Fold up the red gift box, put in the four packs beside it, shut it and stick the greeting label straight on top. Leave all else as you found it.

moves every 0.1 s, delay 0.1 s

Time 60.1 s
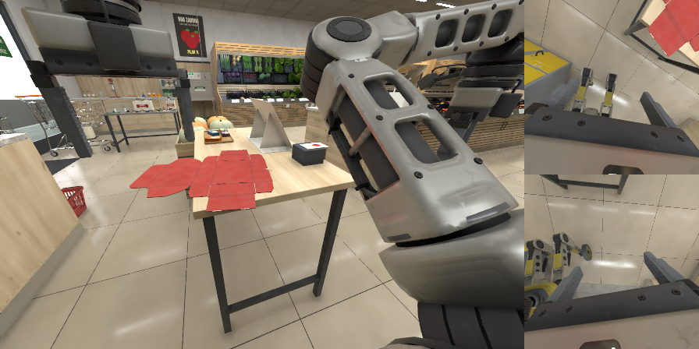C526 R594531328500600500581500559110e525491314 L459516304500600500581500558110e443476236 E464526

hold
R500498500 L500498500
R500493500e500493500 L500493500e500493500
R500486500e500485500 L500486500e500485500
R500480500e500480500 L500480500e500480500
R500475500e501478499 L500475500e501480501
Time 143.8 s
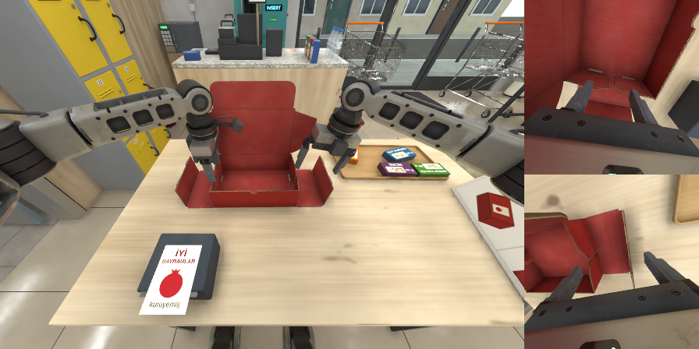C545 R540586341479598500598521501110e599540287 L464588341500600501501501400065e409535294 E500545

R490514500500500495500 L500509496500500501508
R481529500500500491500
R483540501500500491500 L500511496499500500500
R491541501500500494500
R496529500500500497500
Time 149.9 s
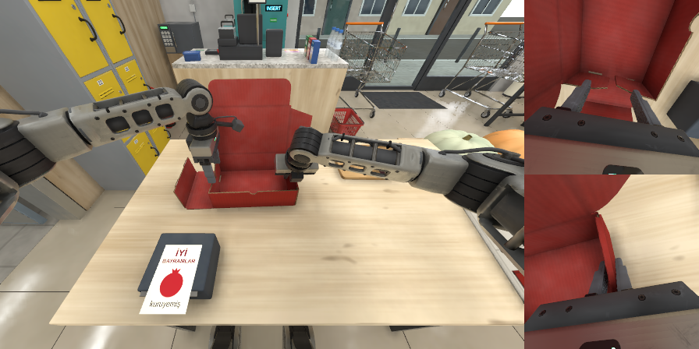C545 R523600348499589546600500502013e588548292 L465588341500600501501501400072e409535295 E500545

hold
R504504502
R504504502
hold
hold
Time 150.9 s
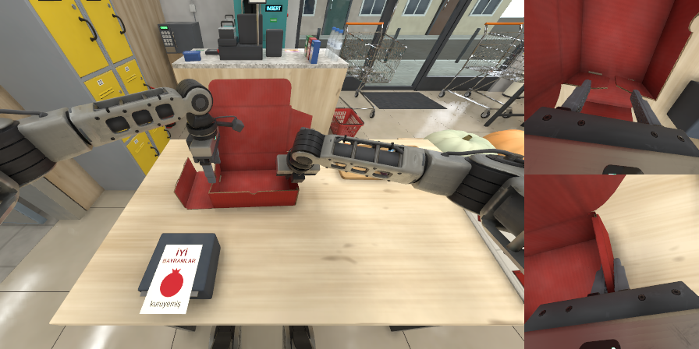C545 R523601348498588547600501502010e589548292 L465588341501600501501501400071e409535295 E500545

R504521501
R504524500
R504524501
hold
R504521501499501499506
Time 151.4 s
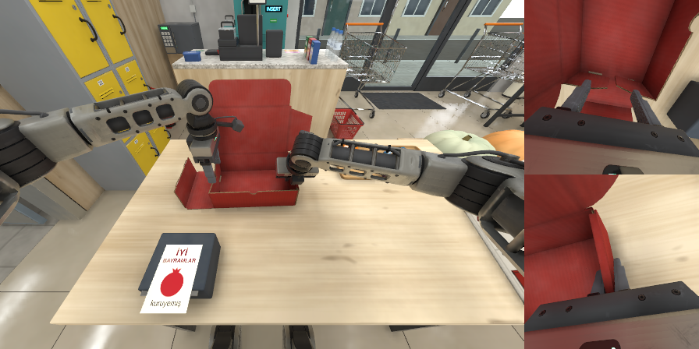C544 R523604349498589546600501502010e589549292 L465588341501600501501501400072e409535295 E500545

R504520502
hold
hold
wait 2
R502511505500499499490 L496495496499499501500
R501504507 L493482492499495500539
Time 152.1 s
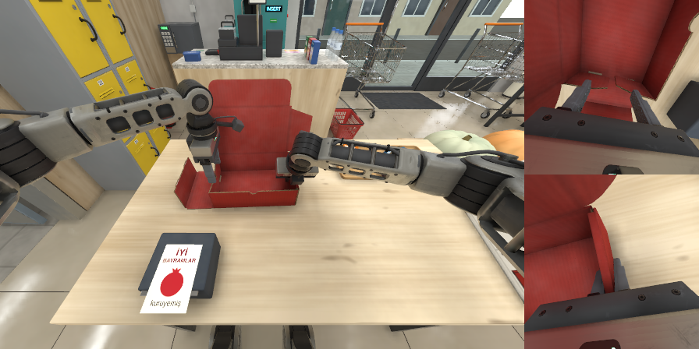C544 R523604348499589545600501502010e589549292 L465588341501600501501501400071e409535295 E500545

R501502507501499500500 L493480492500485498500
L493487491499474497500
L492494492499469497500
L492497493499468497500
L491498494498468496500
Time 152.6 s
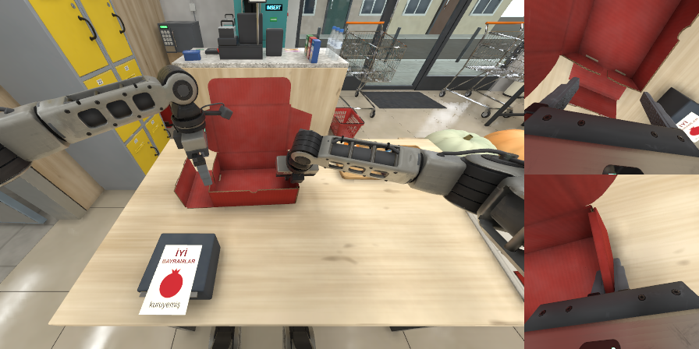C545 R523604349498589545600500503009e588549292 L461581336504600500533499406110e403533291 E500545

L490498496497468496500e488500491
L489498498496468496500e487498490
L489498499496468496500
L488498501496469496500
L488499502496469495500
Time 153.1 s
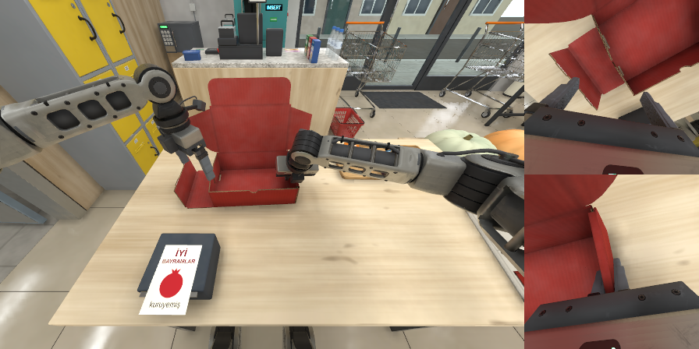C545 R523603349498589545600500503009e588548292 L455579334511599499580491441110e396533286 E500545

L487500504496468495500
L488504505496469496500
L491515510496474496500
L494524514497480497500
L497519510498489499500
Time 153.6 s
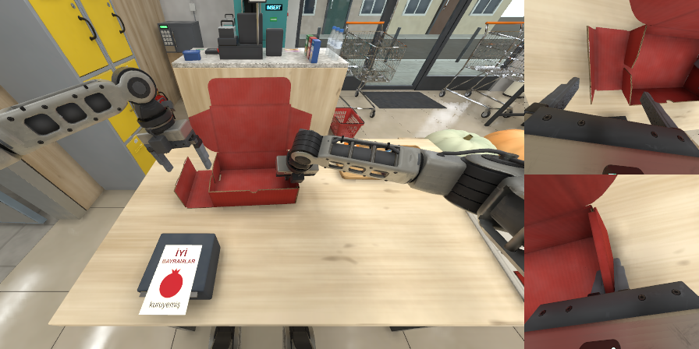C545 R523603349498589545600500503009e588548292 L449581337520598500598480493110e392535282 E500545

L499508504500496500500
hold
hold
L510514502500499505500e509501508
L518528503499498509500e519505516
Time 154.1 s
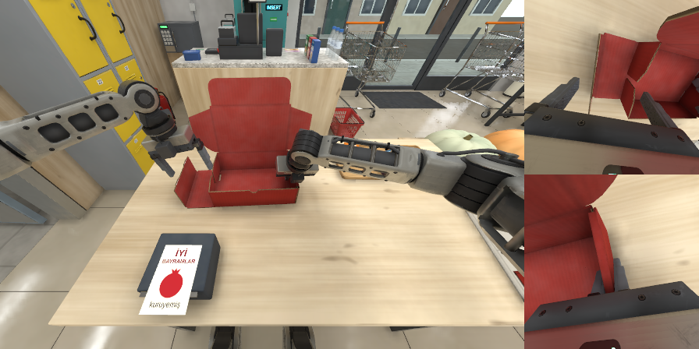C545 R523603349498589545600500503009e588548292 L448586339521598501598479504110e392537282 E500545

L517538502499499509500e519511514
L508540501500500506500e513515507
L504530500e507511503
L504515500500500501500
L507504501
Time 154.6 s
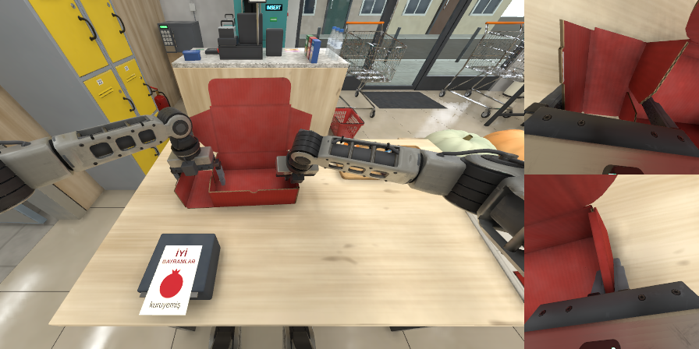C545 R523604349498589545600500503009e588549292 L455603340509600501599491505110e400542287 E500545

L510501501
L508500501
hold
L504496500
L504493500500500497500
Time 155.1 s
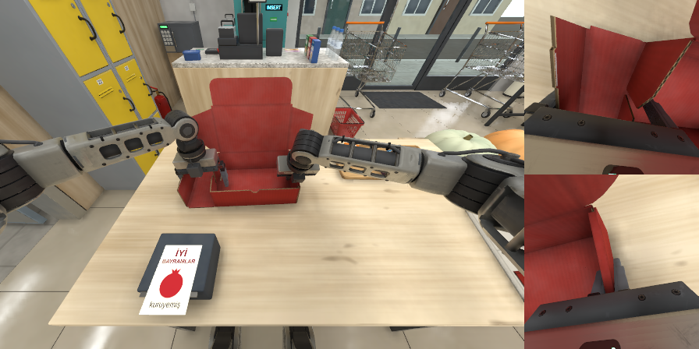C545 R524603349499589545600500503009e589548292 L457604340507600501600493506110e402543289 E500545

L505488500
L506484500500501496500
L509479500501501495500
L513476500501500495500
L518475500500500495500
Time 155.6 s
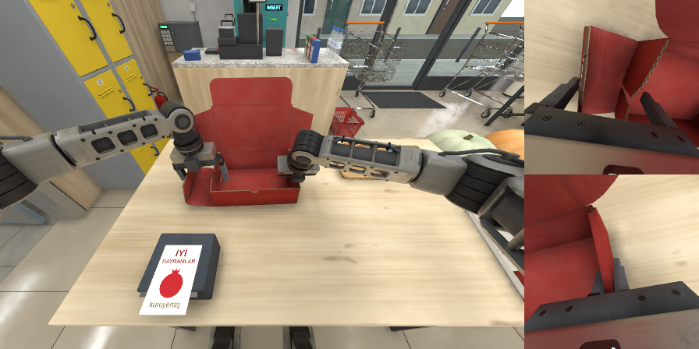C545 R524603349499589545600500503009e589548292 L458598340511599501599489505110e401541288 E500545

L518477501500500494500
L503492500
L486508499
L480518498
L485520499
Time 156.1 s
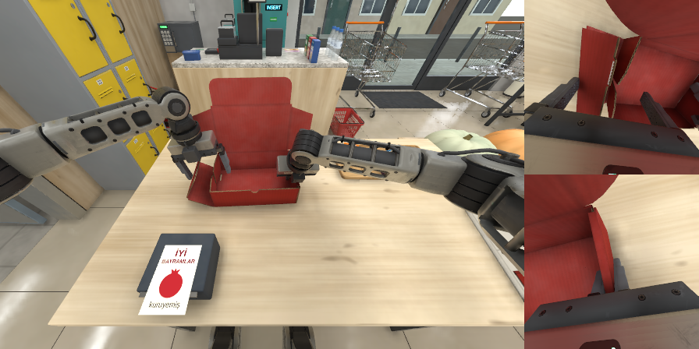C545 R524603349499589545600500504009e588548292 L459591340516599501598484505110e400539288 E500545

L492519500500500498500
L497516500500500496500e496503496
L499509500e497501497
L500503501
hold
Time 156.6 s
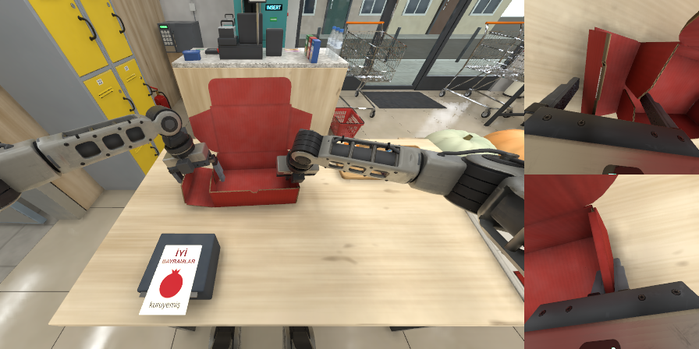C545 R524604349498589545600500504009e588548292 L455600340521598501598479505110e397542285 E500545

hold
L505497501500500498500
L510492501500501496500
L512484501501501493500
L512477501501500490500
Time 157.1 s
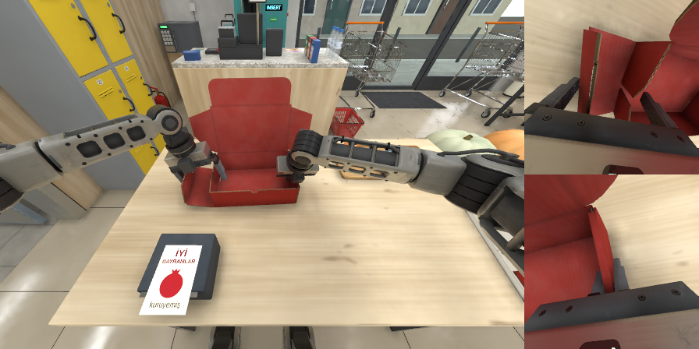C545 R524604349498589545600500504009e588548292 L457599340523597501597477505110e397543285 E500545

L516476501501500488500
L519479501500500488500
L518482501500500488500
L517485501501500488500
L518490501501500490500
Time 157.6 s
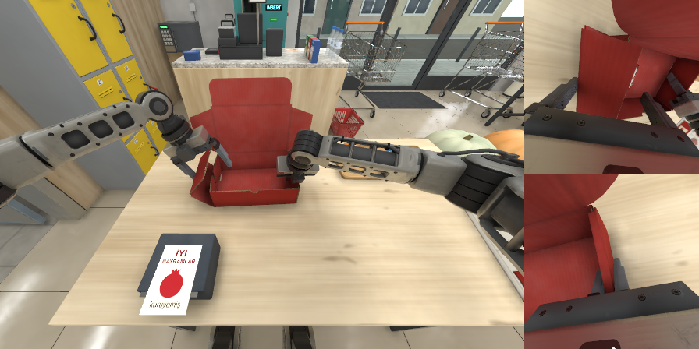C545 R524604349499589545600500504009e588548292 L464587341541591502591459505110e396542284 E500545

L518495501500500493500
L513499501
hold
L501501500
L500501500500500499465
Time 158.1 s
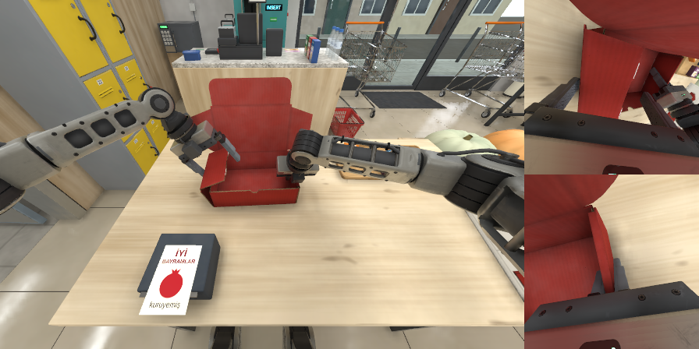C545 R524604349499589545600500504009e588548292 L471584341549587503587450504110e397543285 E500545

hold
hold
hold
L500501501501500501487
L498506502505500506500
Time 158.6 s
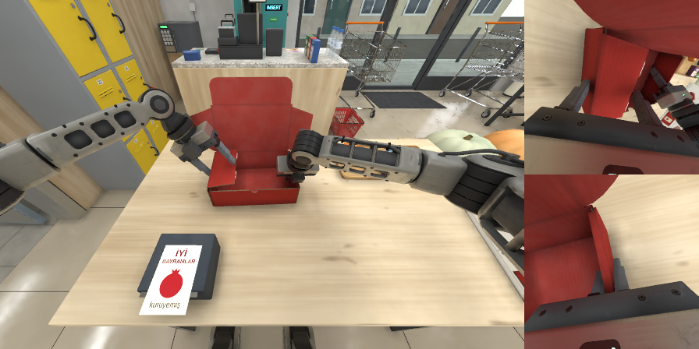C545 R524604349498589545600501504009e589548291 L471585341550587503586450504075e397543284 E500545

L498511504510500511491
L497516506512499514500
L498518507512498515491
L496519507512497515500e505497505
L497519508512497514492
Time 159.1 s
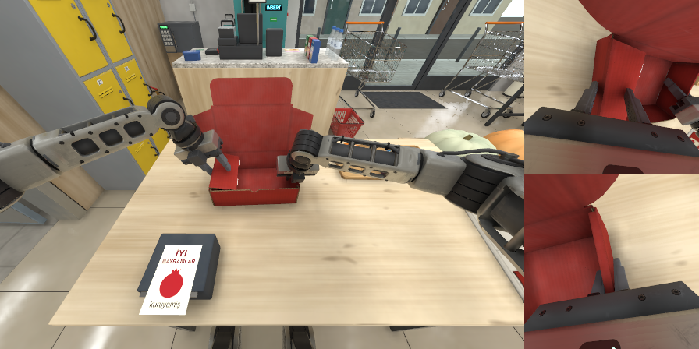C545 R524604349499590545600500503009e588548292 L469590343532593518595468499046e398542285 E500545

L496518508512496513500
L497518508512496513493
L496517508512495514500
L497516507511494513467
L494511505507496508500
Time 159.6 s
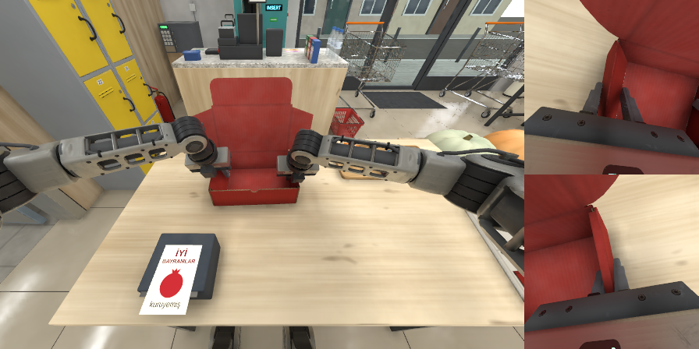C545 R524604349499590544600500503009e588548292 L467599347506592540600493502033e402543289 E500545

L495508502
L494507501
L495505501
hold
hold
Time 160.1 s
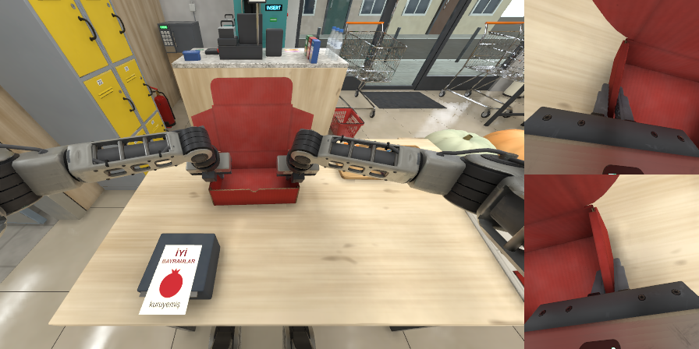C545 R524604349499590544600500502009e588548292 L464600348499589546600499504012e402544289 E500545

hold
L497504501
hold
hold
hold
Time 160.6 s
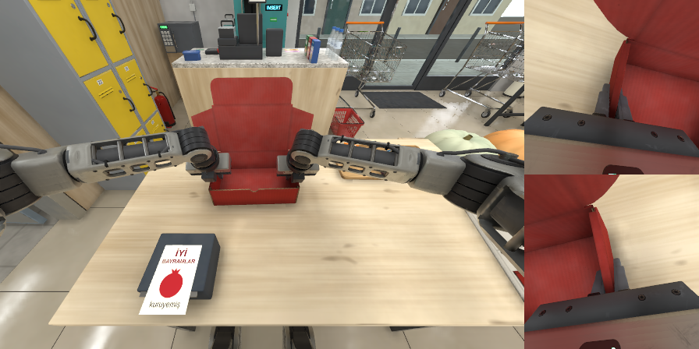C545 R524604349499590544600500502009e588548292 L464600348499589546600499504009e402544288 E500545

L498508501500498500506
L498513501
L497517501
L498520500499499501506
L498521500
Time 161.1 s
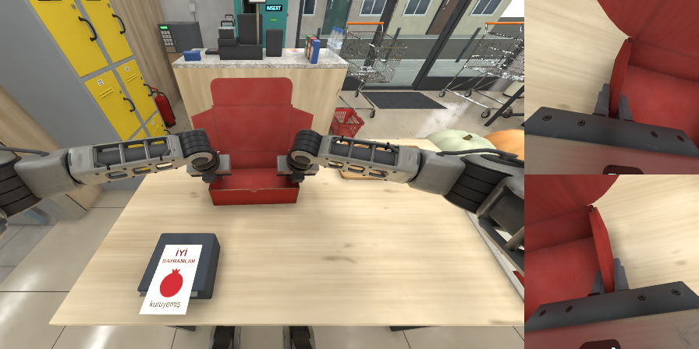C545 R524604350499590544600500502009e588549292 L464602348498588547600500504010e402545288 E500545

L498522500
L498522500
hold
hold
hold
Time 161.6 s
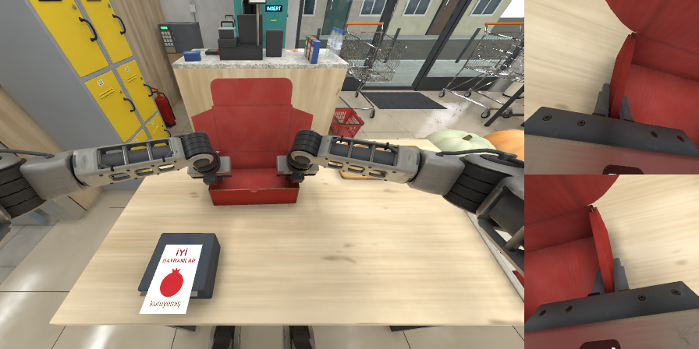C545 R524604350499590544600500502009e588549292 L464604348498589545600499505010e402546289 E500545

hold
R507501505502500500500 L507513507501502501490
R516499510502501500500 L516507513501504501500e516501510
R523498514501502500500 L523501517501504500500e520498513
R522497512502502500500 L522496515501504500500
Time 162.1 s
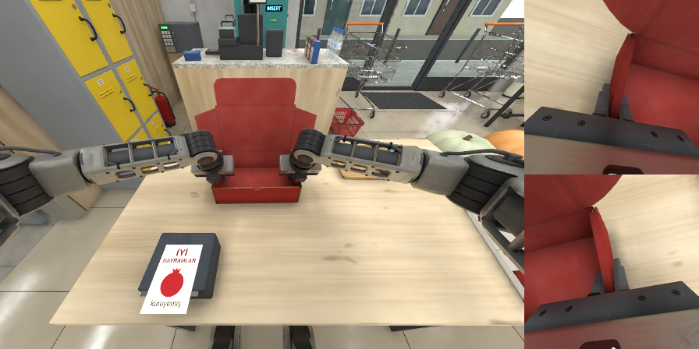C545 R527604351500590544600500501009e590548291 L467604350499589545600500503010e406545291 E500545

R513496507 L513495509501503500500
R505498502500501500521 L504497503500502500521
L500499501500501500500
hold
R500501500 L500500500
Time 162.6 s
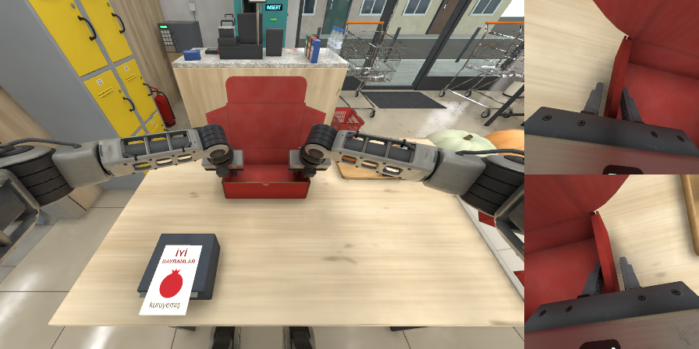C545 R533602354500589546600500499030e593547289 L473602354500589546600500499030e411545293 E500545

R499497498 L500497497499500500500
R499479486496500500500 L500479486496500500500
R500458473493500500500e510477500 L500458474493500500500
R501447466490500500500 L499448466490500500500
R503451467488498500496 L498450467489502500510
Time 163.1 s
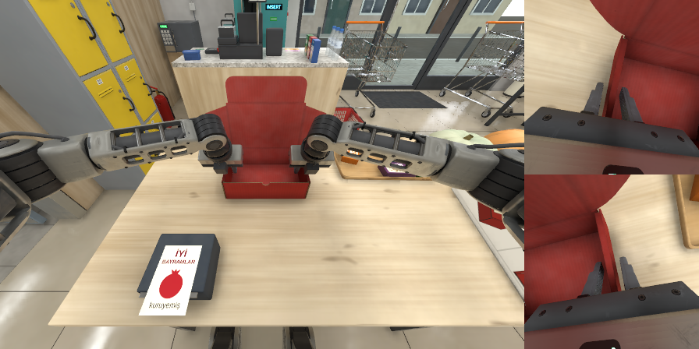C545 R533594348500591541600500499030e595543289 L473593348501591541600500499030e408541293 E500545

R517473482490486497500 L491465483491514502500
R533495498492473495500 L484480499494527503500e485486492
R542507507493467495500 L480488507496533504500e482489489
R543508508494465495500 L479489508497534504500
R543508507495465494500 L479488507497534503500
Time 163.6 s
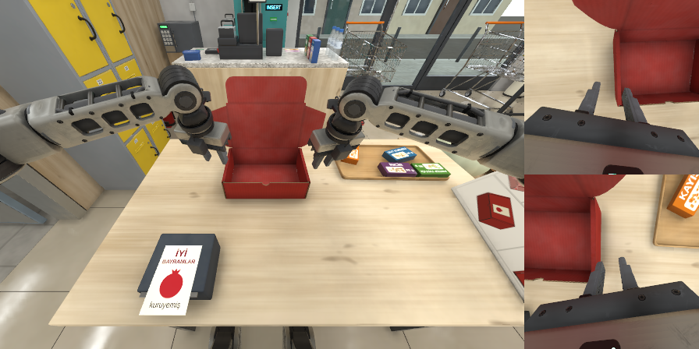C545 R544582341496597525595496531026e604536284 L467577342507596527594503467040e402532290 E500545

R543508507495465494500 L479489507496535503500
R543508507494465494500 L479488507497535504500
R543508507494465494500 L479489508497535504500
R543507507495465494500 L479488508497534503500
R544507507495465494500 L479489509497534503500
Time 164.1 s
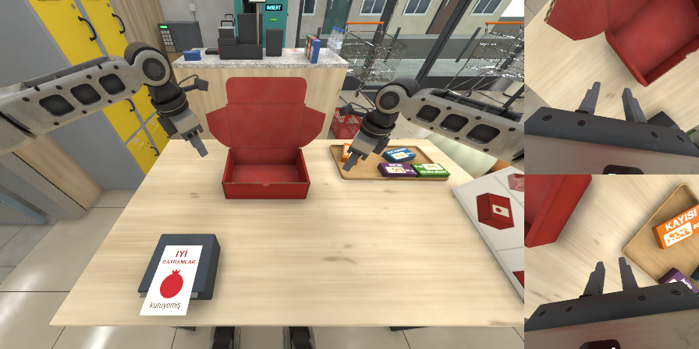C545 R568587345494599511557494582026e610535278 L456571346514598514556504417040e398529287 E500545

R544507508495465494500 L480488515497535504500
R541507507495467495500 L483488523497533503500
R526504505497479497500 L491491532498522502500
R509501502499492498500 L500494538500511501500
L504496539501505501500
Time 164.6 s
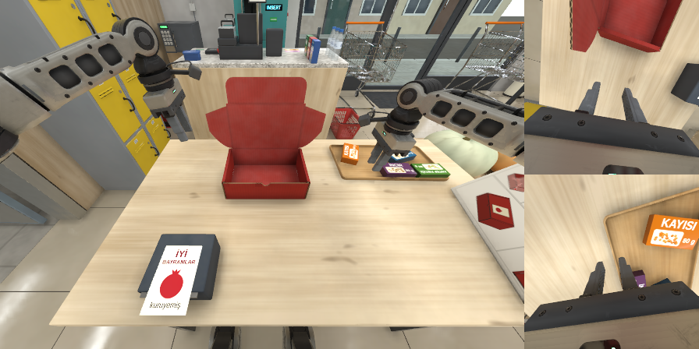C545 R588590348499600500505500600026e609535279 L447565356514599500504500400040e406526293 E500545

L503498526
hold
hold
L499500501500500501500
R500501500 L500501501
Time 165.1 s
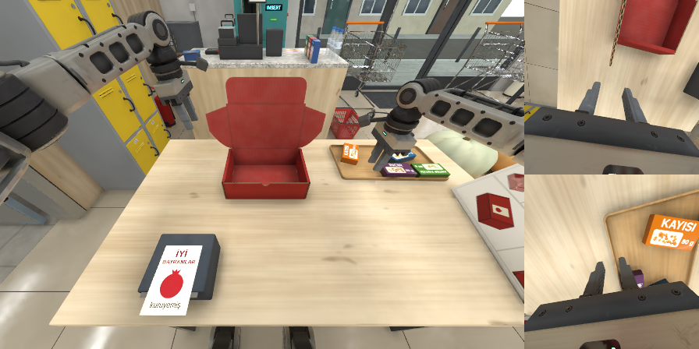C545 R588590348500600500503500600026e609535279 L448563367514599500499500400040e419523299 E500545

hold
hold
hold
R500499499 L500500500
hold
hold
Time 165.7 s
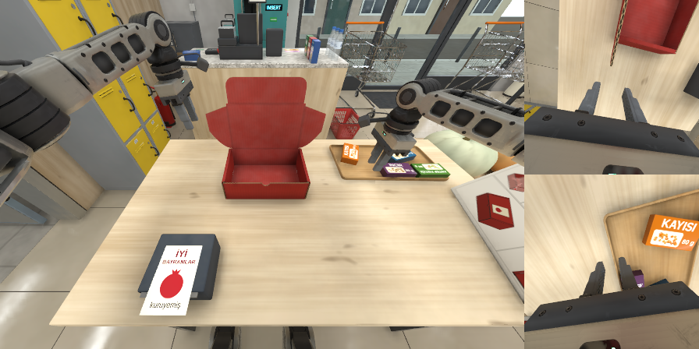C545 R588590348500600500503500600026e609535279 L448564367513599500499500400040e420523299 E500545

hold
R501512501
R503524502500499500500
R503530502e498508500
R502528501e498507501 Le499497499
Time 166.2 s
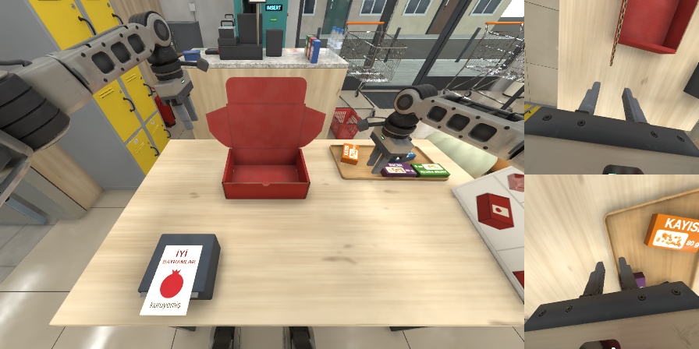C545 R589595348500600500503500600026e609537279 L448564367513599500499500400040e420523299 E500545

R501522500
R501515500500500500474
R500507500
hold
hold
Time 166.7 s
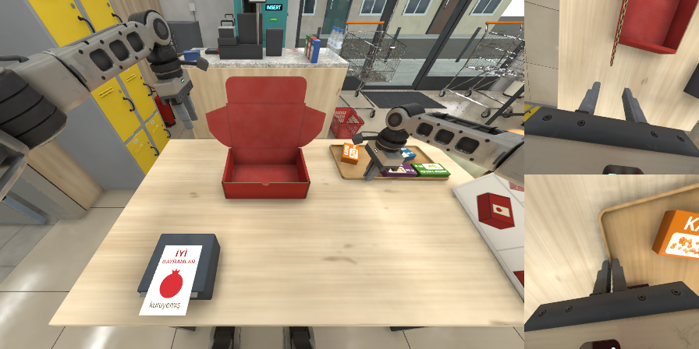C545 R589604349500600500502500600004e608539279 L448563367513599500499500400040e419522299 E500545

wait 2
R497500499
R485500496
R471500492
R464500487
R465500482
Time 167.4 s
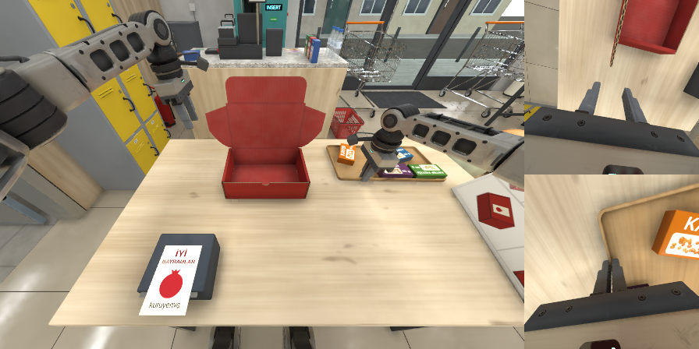C545 R584604347500600500503500600005e608540279 L448563367513599500499500400040e419522299 E500545

R471500477500500501500
R475501472
R480501469e510499489
R484501466e511497488
R488501464
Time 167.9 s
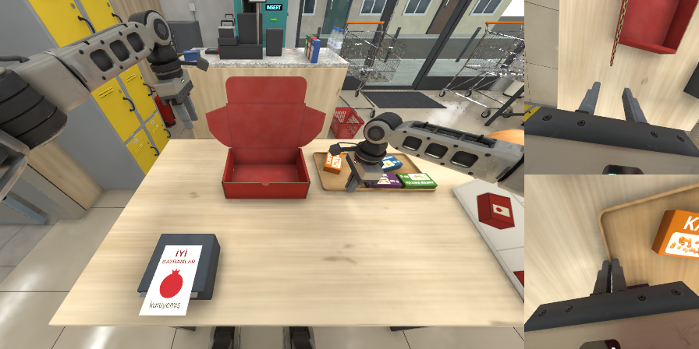C545 R569604334500600501503499600005e611540276 L448563367513599500499500400040e419522299 E500545

R490501463
R492501463
R494501463
R496501462499501500500
R497501465
